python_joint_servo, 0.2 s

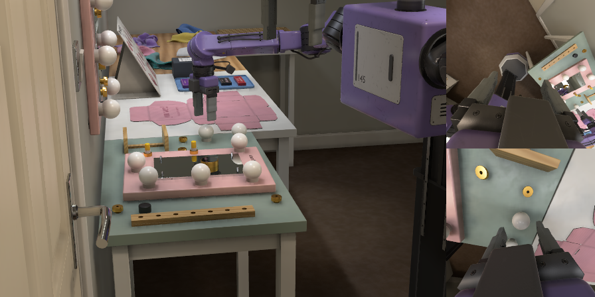R joints 128 111 52 88 -69 -106 2, 324 -655 86, 0 1 -100, 24 -97 -1, 65. L joints 154 40 59 99 94 123 -146, 420 179 454, 0 0 -100, 46 -89 0, 94. Torso joints 765. Base. Camera 968 1364 662, -31 -90 -31, -94 33 -2
right.servo_j([2.232, 1.938, 0.905, 1.542, -1.197, -1.858, 0.037])
right.gripper.move(0.065)
left.servo_j([2.686, 0.698, 1.023, 1.720, 1.646, 2.143, -2.551])
left.gripper.move(0.094)
torso.move(0.765)
base.move(0.000, 0.000, 0.000)

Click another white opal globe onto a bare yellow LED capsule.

right.servo_j([2.231, 1.944, 0.871, 1.537, -1.232, -1.801, 0.008])
left.servo_j([2.687, 0.699, 1.023, 1.721, 1.646, 2.143, -2.550])
